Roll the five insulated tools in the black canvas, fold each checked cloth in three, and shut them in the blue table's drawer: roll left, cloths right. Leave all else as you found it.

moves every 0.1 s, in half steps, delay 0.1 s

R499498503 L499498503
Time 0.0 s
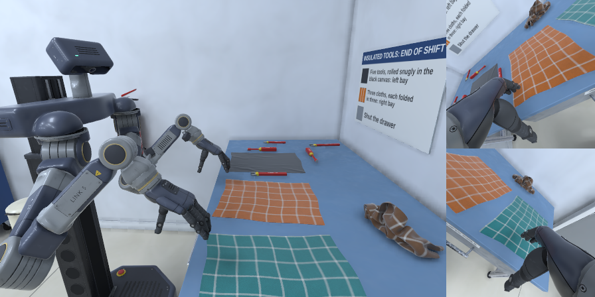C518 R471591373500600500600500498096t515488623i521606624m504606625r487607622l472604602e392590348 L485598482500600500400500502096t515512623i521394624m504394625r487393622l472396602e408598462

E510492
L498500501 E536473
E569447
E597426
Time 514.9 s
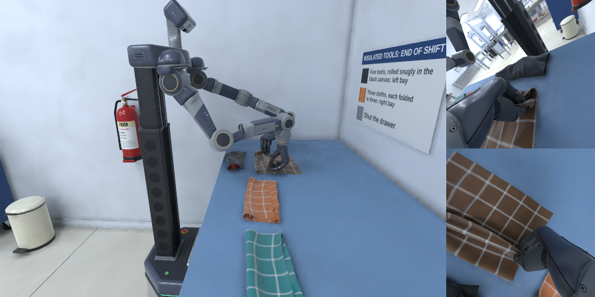C518 R553611518435574517574567492000t517540624i522552626m504548626r487547622l473549609e494567486 L555611576481598491588521543000t514458624i522448626m503452625r487453621l472452609e527537620

hold
R498500496
hold
L496498504500496502500
R496498496 L494496505498494502500
R492496497502500498500 L490492505496488504500
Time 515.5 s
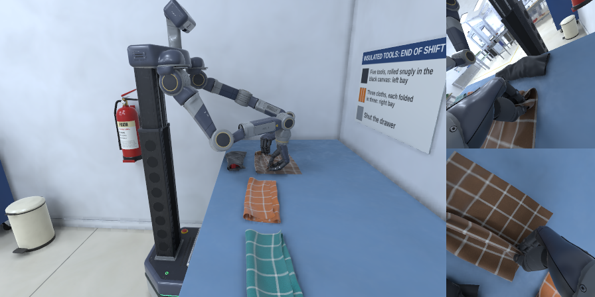C518 R553611518435574517574567492000t517540624i522552626m504548626r487547622l473549609e494567486 L555611576481598491587521544000t514458624i522448626m503452625r487453621l472452609e527537620

R488492497 L488490505497482506500
R486492499 L489488507495476509500e487504530
R486492499500500498500 L487488507491472509500
R486492499 L487490507491472511500t503482493
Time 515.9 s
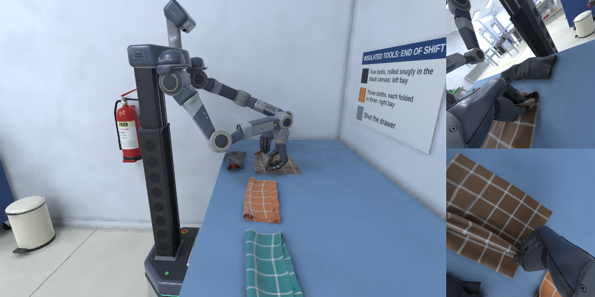C518 R551609518436575518575566492000t517540624i522552626m504548626r487547622l473549609e492568485 L553609576478597485580526553000t514458624i522448626m503452625r487453621l472452609e525538625

R488494499500500498500 L488492505491470511500
R490496497 L490494505491470511500
R492496497 L492494505491470511500
R494498499 L494496505489470509500
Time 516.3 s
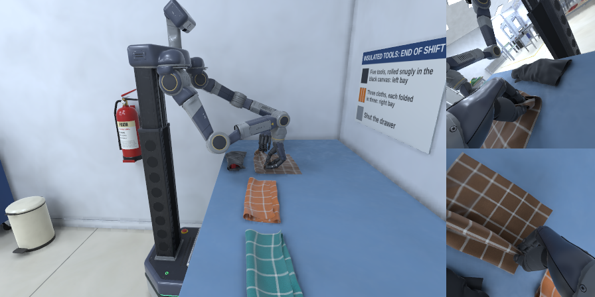C518 R549608519437576517576565492000t517540624i522552626m504548626r487547622l473549609e490569485 L551607577476593474565536567000t514458624i523448626m503452625r487453621l472452609e519542634

L494498503487470509500e471518527
L496500504485472508500
R498502496 L496502504485472508500
R500504496 L496502502485470506500
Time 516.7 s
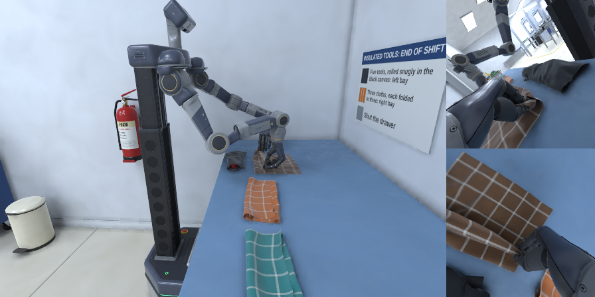C518 R549608519437576517576565492000t517540624i522552626m504548626r487547622l473549609e490570485 L551607578477589460547546575000t514458624i523448626m503452625r487453621l472452609e512546640

R500504498500500502500 L496504502485472506500
R500504498 L498506502483472506500
R500506498502500502500 L498508502483472506500
R500508498 L498508502487474505500
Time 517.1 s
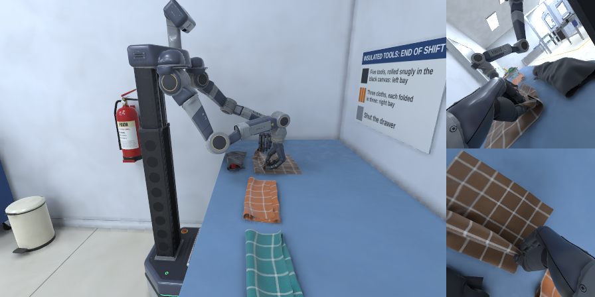C518 R549609518436575517575566492000t517540624i522552626m504548626r487547622l473549609e490569485 L551608578483582446528557577000t514458624i523448626m503452625r487453621l472452609e503553643

R502508498500500502500 L498506500488478505500
L498506500490484503500e482512500
R500504500 L498506500492488503500
hold
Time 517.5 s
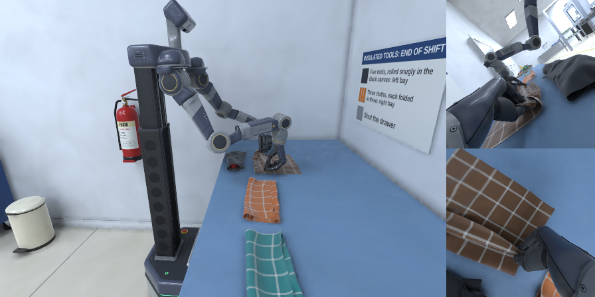C518 R550610518435574517574567492000t517540624i522552626m504548626r487547622l473549609e491569485 L551610578489576436513565575000t514458624i523448626m503452625r487453621l472452609e496558644

hold
R498498498
L498498498
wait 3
L500498498
hold
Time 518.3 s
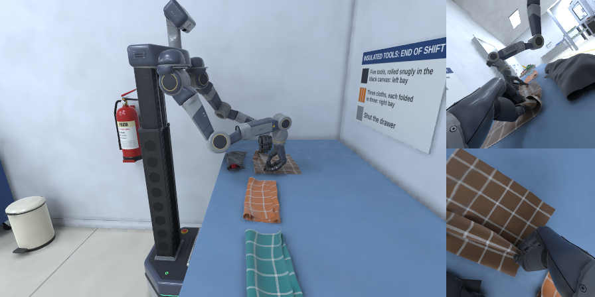C518 R550611518435574517574567492000t517540624i522552626m504548626r487547622l473549609e491569485 L551610578491575434510566574000t514458624i523448626m503452625r487453621l472452609e495559644

L498500498
hold
hold
L500496500
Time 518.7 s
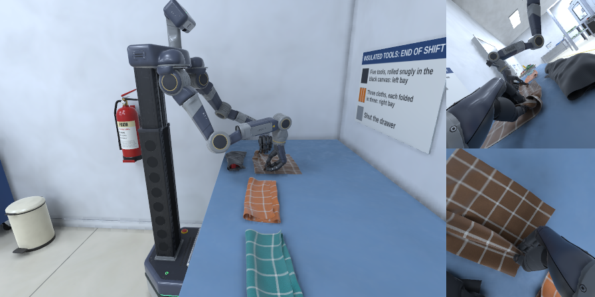C518 R550611518435574517574567492000t517540624i522552626m504548626r487547622l473549609e491569485 L552611578491575434510566574000t514458624i523448626m503452625r487453621l472452609e495559644

L504494500502500500500
L510494499504500500500
L512494499504500500500
L508494499504500500500t502487495i498509496m501502498r500498501l500497501
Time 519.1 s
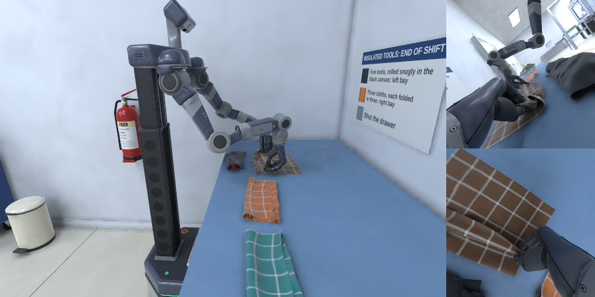C518 R550611518435574517574567492000t517540624i522552626m504548626r487547622l473549609e491569485 L553610578491576436510565575000t514458624i523448626m503452625r487453621l472452609e497558644

L504494500504500500500t501496498i498503498m501497499r500495501l500495501
L500494500504500498500t501507500i499491501m500489500r501494499l500489500
L498494498t501504500i499498499m500494500r500494500l500494500
L498494498502500500500t501511501i499492499m500488500r500493499l500490500
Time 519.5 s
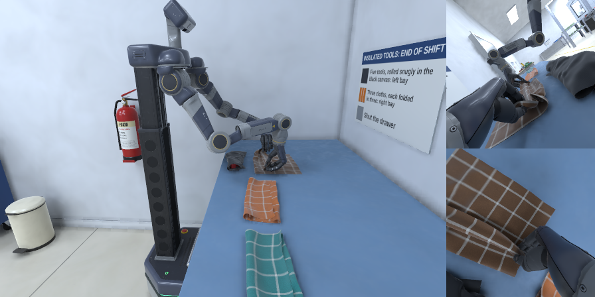C518 R550611518435574517574567492000t517540624i522552626m504548626r487547622l473549609e491569485 L555609578491578438511563577002t515461624i521443626m504445625r488447621l472444609e498557644

L498496498504500500500t500505500i500497499m500496500r500493501l500495500
Lt500508500i500492500m500493500r500491500l500493500
L500498500504500500500t500503500i500496500m500497500
L502498504514500499500t500505500i500495500m500495500r500493500l500494500
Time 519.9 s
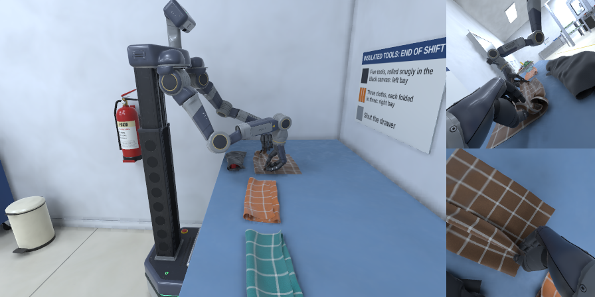C518 R550611518435574517574567492000t517540624i522552626m504548626r487547622l473549609e491569485 L555609578491579439511561578018t515469624i521437625m504437625r487438621l472435609e497556645

L503498510524500497500t500504500i500497500
L506500519528500495500t500504500i500497500m500496500r500496500l500496500e507472523
L509502527528500495500t500504500i500497500m500497500r500497500l500496500e511468523
L509500531526496497500e506470521
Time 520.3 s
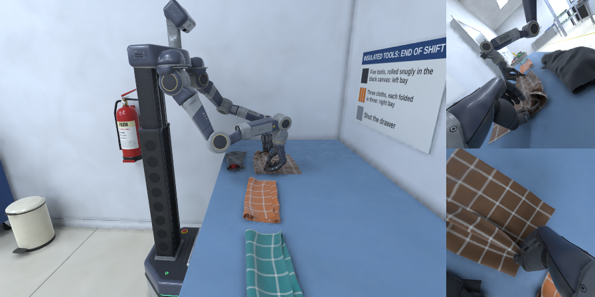C518 R550611518435574517574567492000t517540624i522552626m504548626r487547622l473549609e491569485 L556609582493588454512547588027t515474624i521433625m504432625r487431621l472430609e498553648

L507496531524494497500i500498500m500498500r500498500e500474522
L504494536522492498500t500501500e496476523
L504494538518490498500t500502500i500498500m500498500r500498500l500499500e490478523
L503494532516488498500r500499500
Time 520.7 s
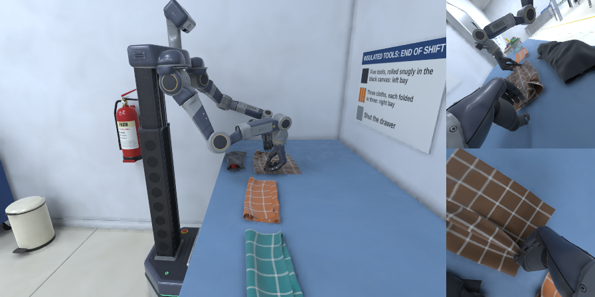C518 R550611518435574517574567492000t517540624i522552626m504548626r487547622l473549609e491569485 L558609590497595470508530595031t515476624i521430625m504430625r487429621l472427609e498547654

L503492524518488498500l500499500
L503490512514482501500
L504488502510474501500
L502486498510470503500
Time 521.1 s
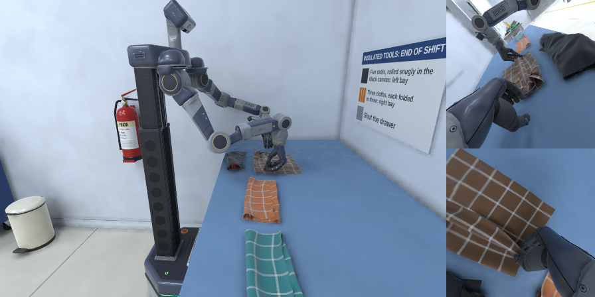C518 R550611518435574517574567492000t517540624i522552626m504548626r487547622l473549609e491569485 L560608595500598481496519598034t515478624i521429625m504429625r487428621l472427609e495543658

L502482498510470503500r500499500l500499500e488476519
L502478496510470503500e492470519
L502476496508470503500e496466519
L502474496508470501500
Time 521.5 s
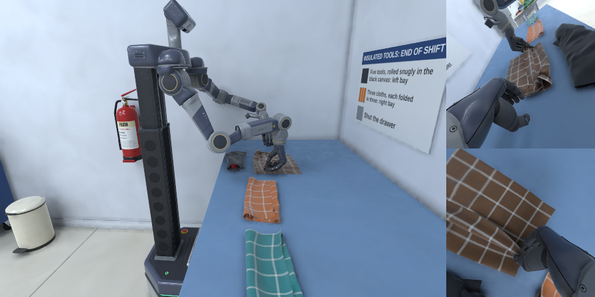C518 R550611518435574517574567492000t517540624i522552626m504548626r487547622l473549609e491569485 L561604594501599488473512596034t515478624i521429625m504429625r487427621l472426609e492538663

L504472502510468501500t500501500i500499500m500499500
L498502502498500500500
L498500500
hold
hold
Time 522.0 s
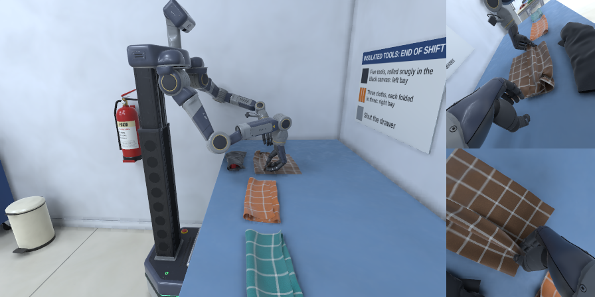C518 R550611518435574518574567492000t517540624i522552626m504548626r487547622l473549609e491569485 L561603594501599489470510595036t515478624i521428625m504428625r487427621l472426609e491536664

hold
Le497514494
Le487540487
Le479562476
Le478568468
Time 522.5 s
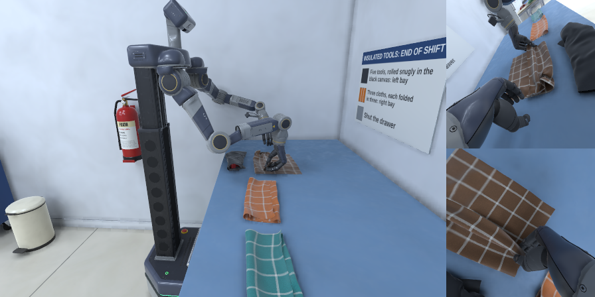C518 R550611518435574517574567492000t517540624i522552626m504548626r487547622l473549609e491569486 L561603594501599489470511595036t515478624i521428625m504428625r487427621l472426609e490540663

L498498496e480566462
Le483562458
Le487558453
Le491556451
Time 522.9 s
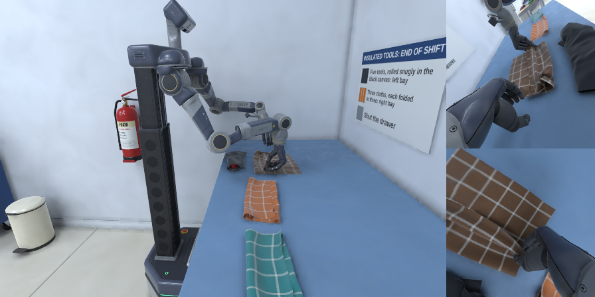C518 R550611518435574517574567492000t517540624i522552626m504548626r487547622l473549609e491569486 L561603594501599489470511595036t515479624i521428625m504428625r487427621l472426609e484554655

Le492550447
Le496546444
Le498540444
Le501532450
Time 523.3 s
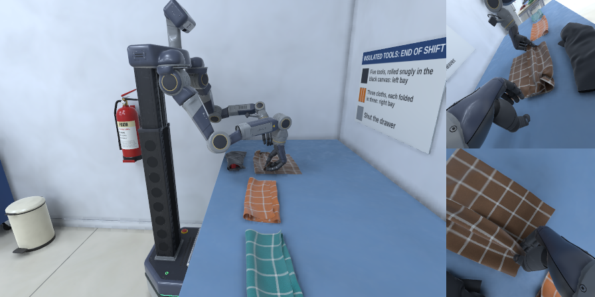C518 R550611518435574517574567492000t517540624i522552626m504548626r487547622l473549609e491569485 L561603594501599489470511595036t515479624i521428625m504428625r487427621l472426609e482566643

hold
hold
hold
L498496496502496500500
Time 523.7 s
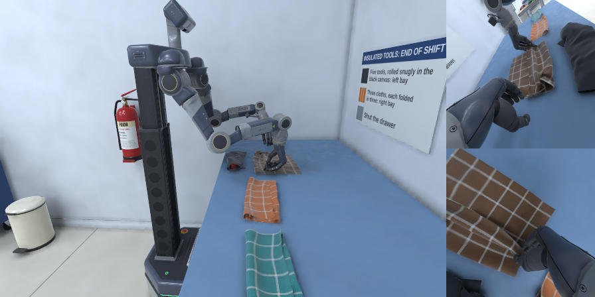C518 R550611518435574517574567492000t517540624i522552626m504548626r487547622l473549609e491569485 L561603594501599489470511595036t515479624i521428625m504428625r487427621l472426609e482570637

L497492490502490500500
L496490480502484500500
L495488474500480498500
L495486470502474498500
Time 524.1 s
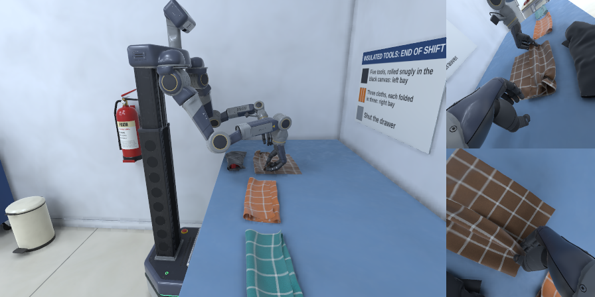C518 R550611518435574517574567492000t517540624i522552626m504548626r487547622l473549609e491569485 L561602592501600490463510593036t515479624i521428625m504428625r487427621l472426609e480571635

L495484468502470500500
L495484470502470500500
L495488474502470498500
L496490480502470502500
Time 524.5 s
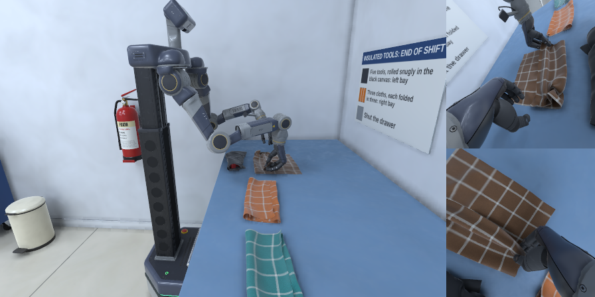C518 R550611518435574517574567492000t517540624i522552626m504548626r487547622l473549609e491569485 L560599586504600492445509583036t515479624i521428625m504428625r487427621l472426609e475575630

L496492484503470506500
L497494486503470510500
L497494486503470510500t500499500
L499494488503470510500t501500500
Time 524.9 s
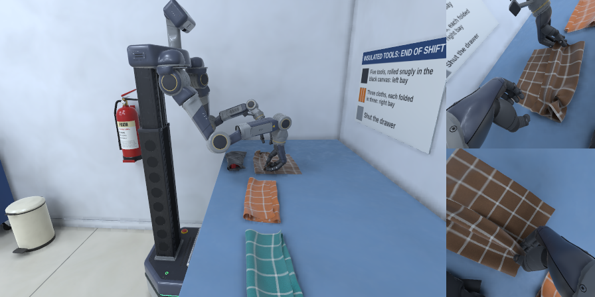C518 R550611518435574517574567492000t517540624i522552626m504548626r487547622l473549609e491569485 L559598582501600494427505568036t515479624i521428625m504428625r487427621l472426609e473577626

L497494488503472510500
L497494488503472510500
L497496490503470510500t500499500
L497496492503470510500t499500500i500501500m500501500
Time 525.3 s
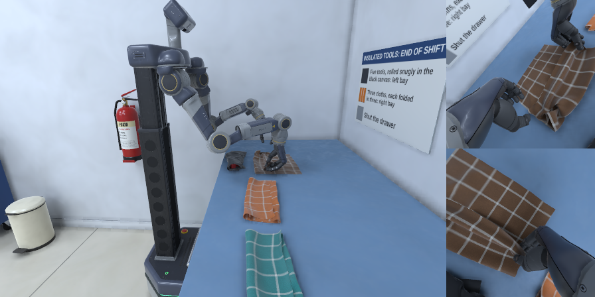C518 R550611518435574517574567492000t517540624i522552626m504548626r487547622l473549609e491569485 L559597580495600496413497550036t515478624i521428625m504428625r487427621l472426609e476577624

L497496492503470510500
L497496494501470510500
L498496496501472510500t500499500r500501500
L496498496503476510500t501500500
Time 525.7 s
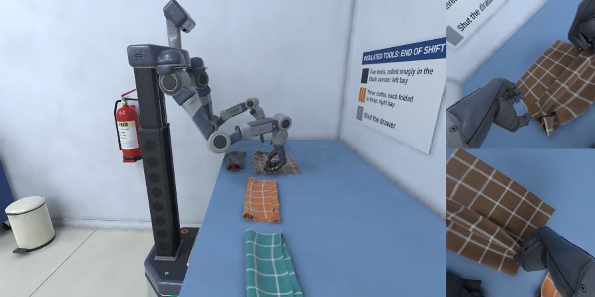C518 R550611518435574517574567492000t517540624i522552626m504548626r487547622l473549609e491569485 L559596578488599496405489528035t515478624i521429625m504428625r487427621l472426609e479577623

L496498498503480508500
L498498500501484506500
L498500500500490504500
Lt499500500
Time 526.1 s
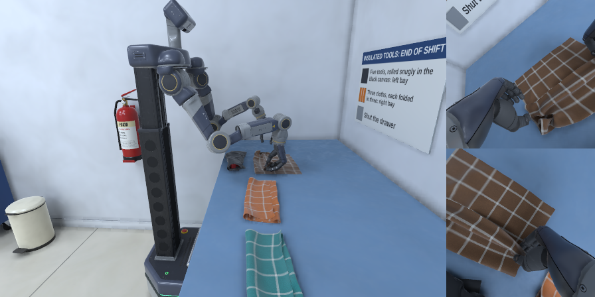C518 R550611518435574517574567492000t517540624i522552626m504548626r487547622l473549609e491569485 L558596578482598495402483512034t516478624i521429625m504428625r487428621l472426609e483576622

L498500498502498500500
hold
hold
L498498500
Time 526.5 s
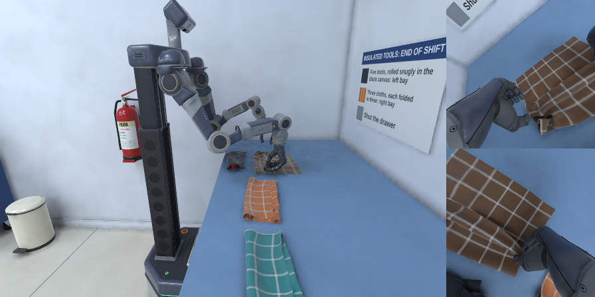C518 R550611518435574517574567492000t517540624i522552626m504548626r487547622l473549609e491569485 L558596578482598495402482510034t515478624i521429625m504428625r487428621l472426609e483576622

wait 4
L498504498500500498500
L500510498l500501500
L502516496500498496500
L503522494501496494500
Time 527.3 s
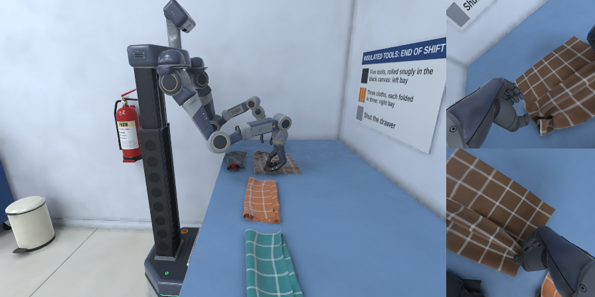C518 R550611518435574517574567492000t517540624i522552626m504548626r487547622l473549609e491569485 L558597578483598495402483510034t515478624i521429625m504428625r487428621l472426609e482576622

L503528494503494492500t501495500i500502500m500501500e483508494
L503530494503494490500t501500500i500499500m500499500r500501500
L501528494501494490500t500496500i500502500m500501500
L500526496501496492500t500501500i500501500
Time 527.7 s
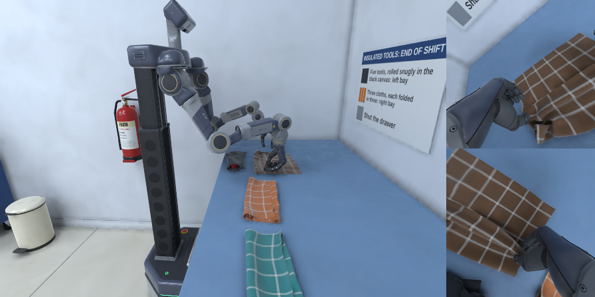C518 R550611518435574517574567492000t517540624i522552626m504548626r487547622l473549609e491569485 L560603577489599496401489506031t515475624i521430625m504429625r487429621l472426609e478578620

L498522498501498492500i500501500
L498520498501498494500l500501500
L496518500501498494500
L494518501499500494500
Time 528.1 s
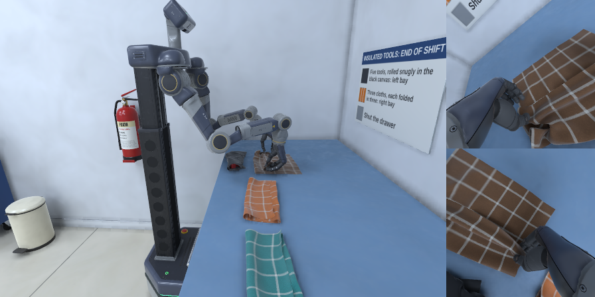C518 R550611518435574517574567492000t517540624i522552626m504548626r487547622l473549609e491569485 L560608576494600497400494503031t515476624i521430625m504430625r487429621l472427609e472580616

L490516501
L490512501500500496500
L492508501501500494500
L490506501t500499500r500503500l500503500
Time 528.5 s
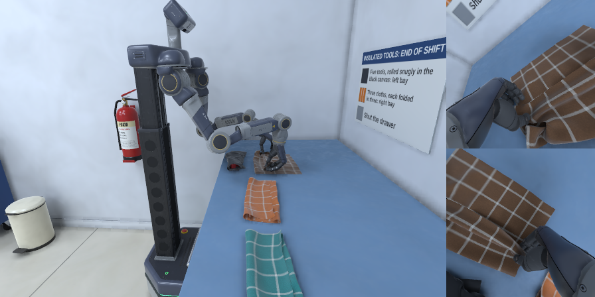C518 R550611518435574517574567492000t517540624i522552626m504548626r487547622l473549609e491569485 L559612576497600496400498503031t515476624i521430625m504430625r487429621l472427609e466582612

L492504499500500498500t500500501r500501500l500501500
L494502501t500500501
Lt500501500r500499500l500499500
Lt500500499r500499500l500499500
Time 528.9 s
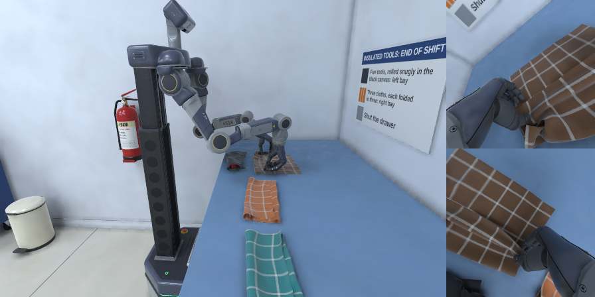C518 R550611518435574517574567492000t517540624i522552626m504548626r487547622l473549609e491569485 L558613576499600496400499503031t515476625i521430625m504430625r487431621l472429609e462582609

hold
hold
L502500500t500498500i500502500m500502500r500502500l500503500
L504500500t500496500i500505500m500505500r500505500l500505500
L506498499l500505500
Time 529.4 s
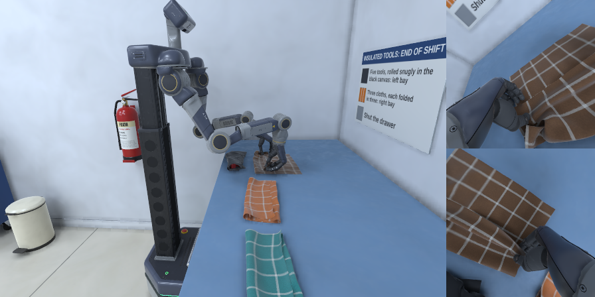C518 R550611518435574517574567492000t517540624i522552626m504548626r487547622l473549609e491569485 L558613576499600497400500503030t515476624i521431625m504430625r487430621l472429609e462582609

L508498499t500497500i500505500m500505500r500505500l500506500
L508500501t500497500i500505500m500505500r500505500l500506500
L506500501i500505500m500505500r500505500l500506500
Lt499497500i500505500m500505500r500505500l500506500
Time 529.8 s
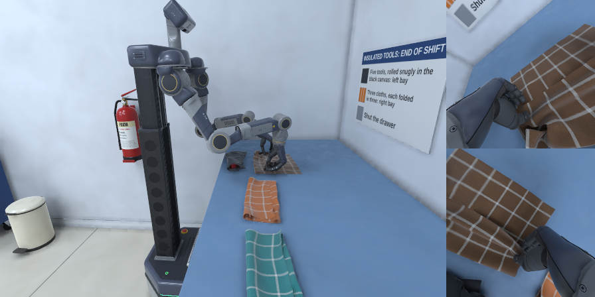C518 R550611518435574517574567492000t517540624i522552626m504548626r487547622l473549609e491569485 L560613576499600497400499503019t516471624i521437625m504437625r487437622l472436609e465582611

Lt499497500i500505500m500505500r500505500l500506500
L498498500t500496500i500505500m500505500r500505500l500506500
Lt500496500i500505500m500505500r500505500l500506500
Lt500496500i500505500m500505500r500505500l500506500
